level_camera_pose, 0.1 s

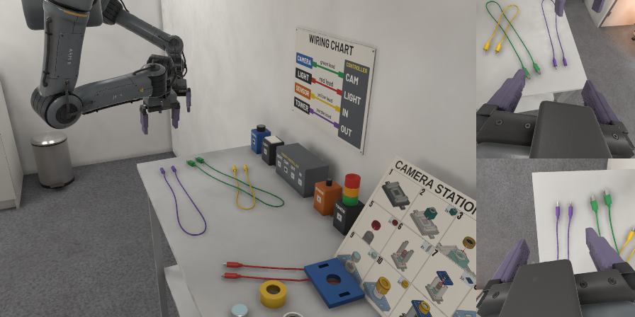R -260 499 1332, -11 98 18, 86 0 51, 94. L -242 505 1540, 6 56 -82, -100 0 -8, 94. Base. Camera 685, 0 42 91, 100 1 0
R435625583489598518586500551094 L440626635506556418400500492094 B500500500

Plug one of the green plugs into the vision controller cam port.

B550515511
